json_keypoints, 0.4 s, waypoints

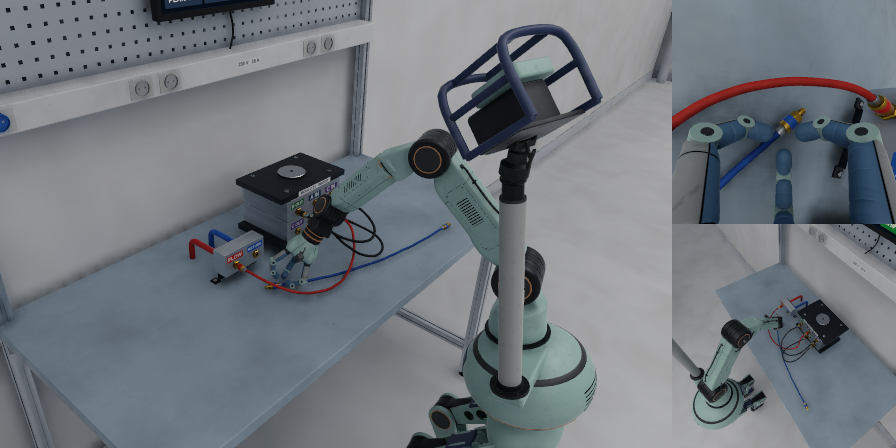R 563 199 25, 33 47 -82, 94 -17 28, 27, tips 0 -22 132, 18 11 133, -18 10 132. Base. Camera -280 1257 1009, 46 -73 -51, -83 -55 4
{"arm": {"points": [523.6, 143.3, 123.6, 540.8, 203.3, 18.5, 584.8, 195.1, 31.4], "thumb": [0.0, -21.5, 132.3], "index": [18.4, 10.8, 132.7], "middle": [-18.3, 10.4, 132.5]}, "base": [0.0, 0.0, 0.000]}

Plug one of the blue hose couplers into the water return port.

{"arm": {"points": [530.6, 154.5, 106.3, 553.9, 212.9, 2.5, 588.6, 206.0, 12.9], "thumb": [0.0, -16.5, 132.3], "index": [14.4, 7.8, 132.7], "middle": [-14.3, 8.4, 132.5]}, "base": [0.1, -0.1, 0.000]}
